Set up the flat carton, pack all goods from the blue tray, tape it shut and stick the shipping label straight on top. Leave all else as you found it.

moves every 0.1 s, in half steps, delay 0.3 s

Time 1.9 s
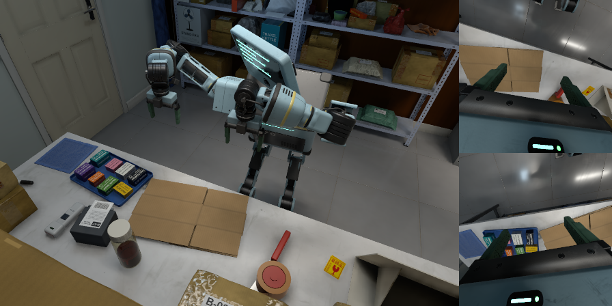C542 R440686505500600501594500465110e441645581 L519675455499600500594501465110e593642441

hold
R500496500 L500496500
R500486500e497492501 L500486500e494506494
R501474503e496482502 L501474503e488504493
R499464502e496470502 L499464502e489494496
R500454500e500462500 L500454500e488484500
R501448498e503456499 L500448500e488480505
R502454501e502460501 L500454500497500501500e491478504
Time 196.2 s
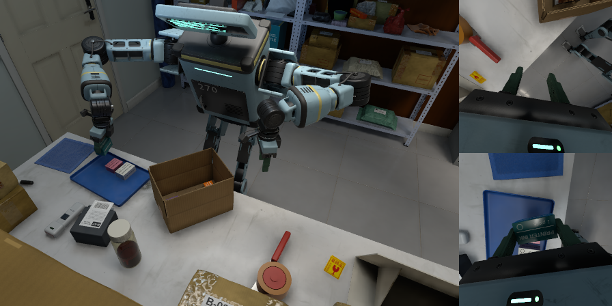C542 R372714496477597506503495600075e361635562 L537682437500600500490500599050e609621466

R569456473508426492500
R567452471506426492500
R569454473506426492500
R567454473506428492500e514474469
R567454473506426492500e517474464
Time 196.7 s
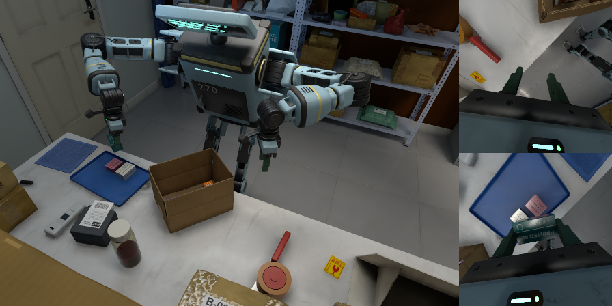C542 R390702489484599498438492578075e363629556 L537682437500600500490500599050e609621466

R567456473506426492500e519478464
R569462473506426492500e520486459
R571464472504426493500e522488459
R574472473502426491500e524488458
R573474472500426492500
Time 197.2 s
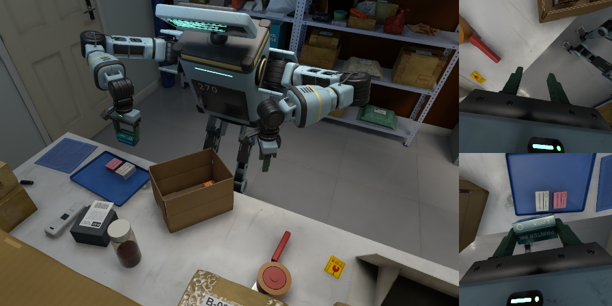C542 R406691482493600496404494528075e366624548 L537682437500600500490500599050e609621466

R575478471500426492500
R577484470500426492500
R579488470497426490500
R579492470497426490500
R579496470495426491500
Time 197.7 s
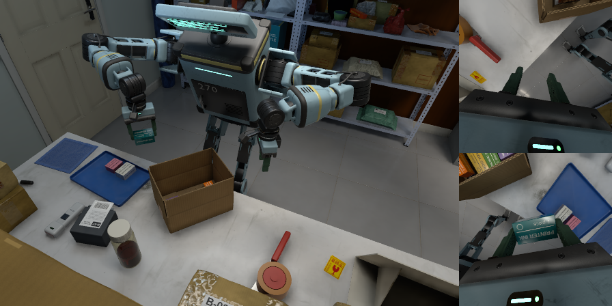C542 R426684475504600496408502460075e373622537 L537682437500600500490500599050e609621466

R579498470495426491500e542512449
R581500471495426489500e548512447
R581500471495426489500
R579502472495426489500
R579498470495426489500
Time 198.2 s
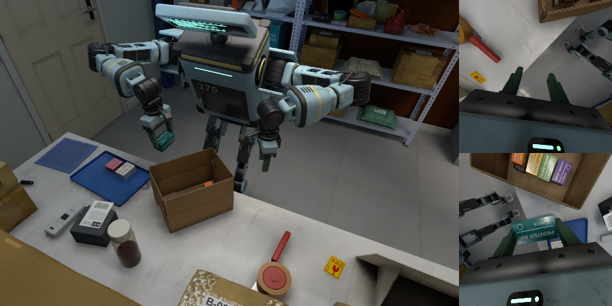C542 R448682467515599499455506411075e383625523 L537682437500600500490500599050e609621466

R579500472495426491500
R576500473493428491500
R559500480495444491500
R538500487496464495500
R519498493497482497500
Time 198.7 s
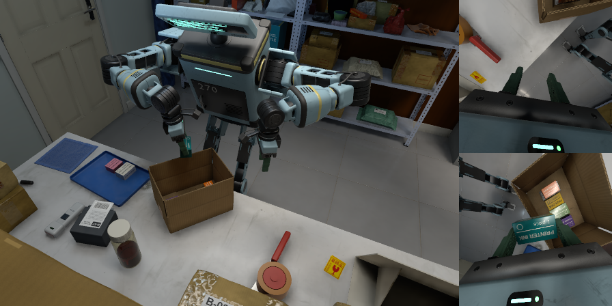C542 R469682459523597509522504403075e399630509 L537682437500600500490500599050e609621466

hold
hold
hold
hold
B503503500
B511509500
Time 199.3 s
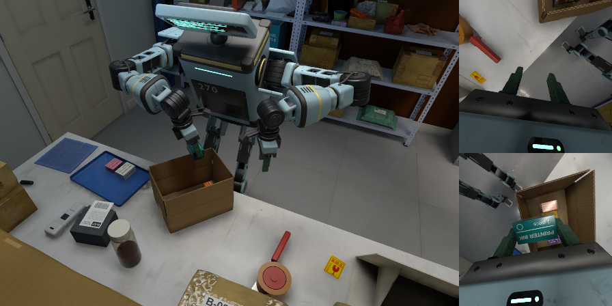C542 R476682456524596512544500410075e408633503 L537682437500600500490500599050e609621466

B520516500
B524521501
B522519501
B513511500
hold
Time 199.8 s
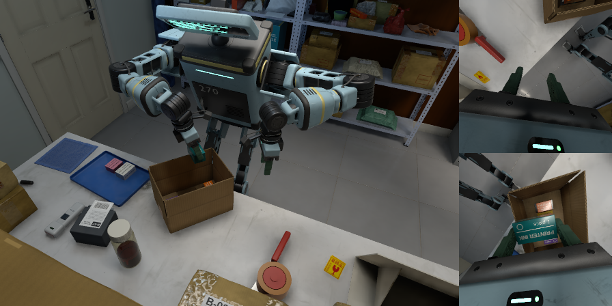C542 R478682450524596511544500410075e409633498 L539682431500600499490501599050e610621461

hold
hold
R501502498
hold
hold
